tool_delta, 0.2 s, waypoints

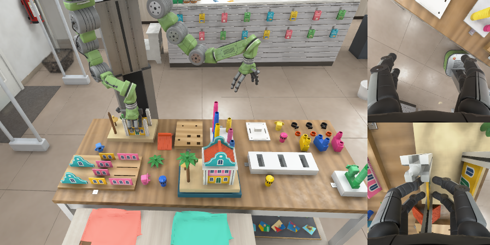R -307 906 946, -1 100 -7, 8 7 99, 14, tips 18 -15 146, 18 15 146, -18 15 146, -18 -15 146. L 327 784 1160, 0 100 0, -90 0 -44, 126, tips 18 74 147, 18 -74 147, -18 -74 147, -18 74 147. Base. Camera 986, -3 68 73, 100 4 0

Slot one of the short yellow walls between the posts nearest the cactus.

R500500497500500500501t500500500i500500500m500500500r500500501 L500500500 B500500500
